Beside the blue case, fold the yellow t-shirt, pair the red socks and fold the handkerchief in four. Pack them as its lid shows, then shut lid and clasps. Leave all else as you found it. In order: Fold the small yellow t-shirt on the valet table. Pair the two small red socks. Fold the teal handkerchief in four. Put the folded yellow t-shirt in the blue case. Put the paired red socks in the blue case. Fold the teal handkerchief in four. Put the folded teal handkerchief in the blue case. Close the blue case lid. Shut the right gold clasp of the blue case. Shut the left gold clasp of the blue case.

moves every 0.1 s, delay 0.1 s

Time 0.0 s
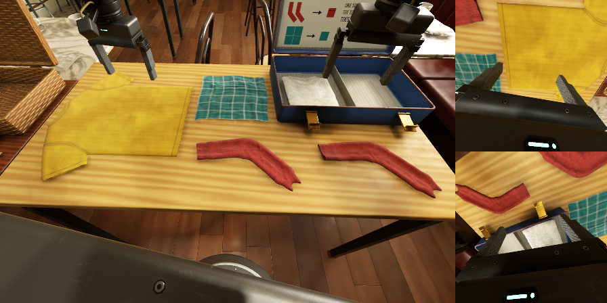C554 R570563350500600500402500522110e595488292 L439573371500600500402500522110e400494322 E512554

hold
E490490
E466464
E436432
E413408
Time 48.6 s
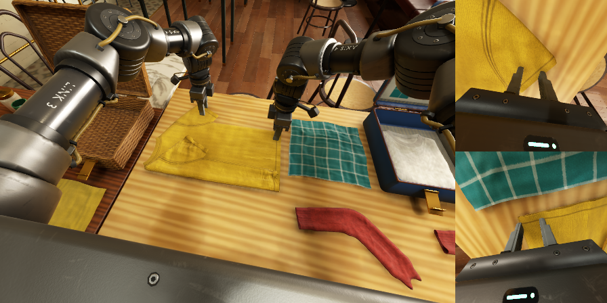C555 R545636368500600500480500402034e577537323 L477636399500600500520500598032e449546347 E510555

R500503500 L500503500
R500503500 L500503500
R500503500 L500503500
R500503500500500501497 L501503499
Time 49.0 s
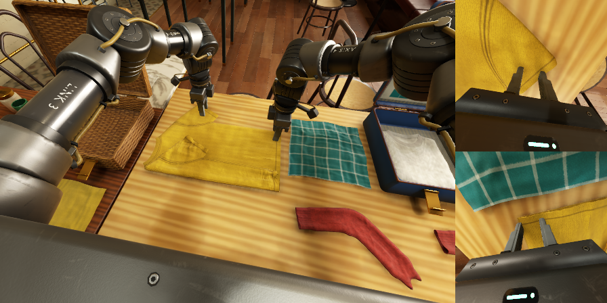C555 R545638368500600500480500402034e577538323 L477638400500600500520500598032e449547347 E510555

R500503500500500501508 L500503499
R500503500 L500503500
R500504500
L500504500
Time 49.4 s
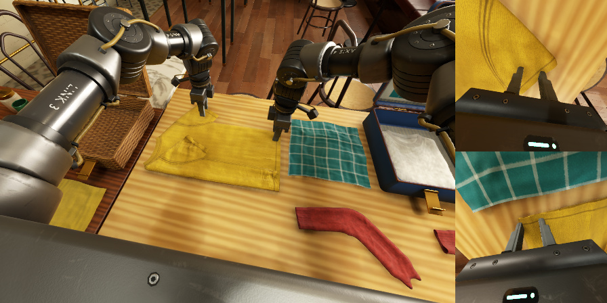C555 R545638368499600500480500402032e577539324 L477638400500600501520499598032e449548348 E510555

R500503500
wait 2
R500504500
R500504499500500500497 L500503499499500500496
hold
R500503498500500500492 L500504498500500500492
R500503498 L499504498
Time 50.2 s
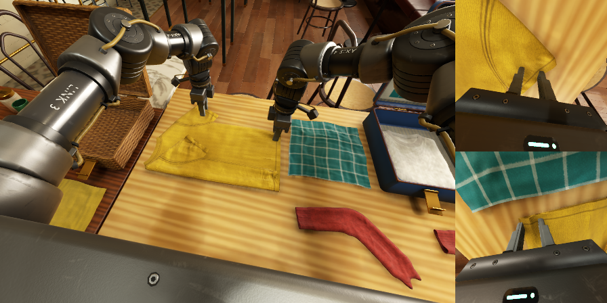C555 R545638368499600500480500402024e577539324 L477638400500600500520500598024e450548348 E510555

R500504498500500499497 L499504497499500500496
R499503498
R499503498500500500496 L500504498500500500496
R499504497 L499504497
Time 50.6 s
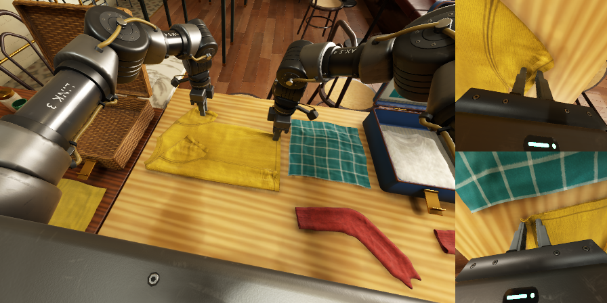C555 R545638367500600500480500402017e577539324 L477638399500600501520499598017e448547348 E510555

R500503497500500500496 L499504497499500500495
R499503497 L499503497
R499504498500500500497 L500504498499500500497
L499504497
